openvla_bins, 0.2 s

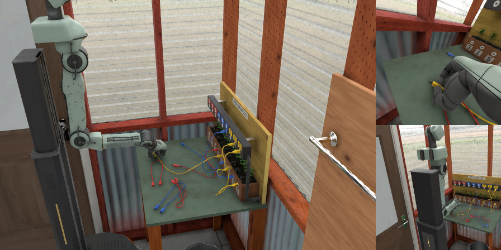R -202 189 2090, -21 73 65, 72 -33 61, 0, tips 22 42 129, 25 67 131, 8 52 83, -13 48 74. Base. Camera 1121, -2 -89 -45

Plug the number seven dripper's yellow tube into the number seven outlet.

128 124 126 128 128 128 0 128 128 128 128 128 127 128 128 126 128 129 126 128 128 128
